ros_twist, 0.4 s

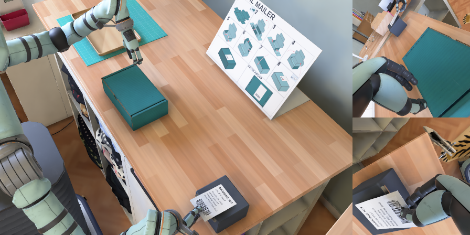R 451 -525 89, 94 27 -20, -21 0 -98, 0, tips 13 34 103, 17 42 104, 3 42 105. L 557 77 136, 5 0 -100, -4 100 0, 27, tips 13 -20 105, 18 -59 105, 3 -59 105. Base. Camera 143 -912 1108, 33 54 -78, 86 -52 0

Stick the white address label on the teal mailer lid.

right_twist: {linear: {x: -0.017, y: 0.030, z: 0.107}, angular: {x: 0.00, y: 0.00, z: 0.00}}
right_gripper: {position: 0.000}
right_thumb: {thumb_x: 0.000, thumb_y: 0.000, thumb_z: 0.000}
right_index: {index_x: 0.000, index_y: 0.000, index_z: 0.000}
right_middle: {middle_x: 0.000, middle_y: 0.000, middle_z: 0.000}
left_twist: {linear: {x: -0.001, y: 0.000, z: 0.000}, angular: {x: 0.00, y: 0.00, z: 0.00}}
left_gripper: {position: 0.027}
left_thumb: {thumb_x: 0.000, thumb_y: 0.000, thumb_z: 0.000}
left_index: {index_x: 0.000, index_y: 0.000, index_z: 0.000}
left_middle: {middle_x: 0.000, middle_y: 0.000, middle_z: 0.000}
cmd_vel: {linear: {x: 0.000, y: 0.000}, angular: {z: 0.000}}
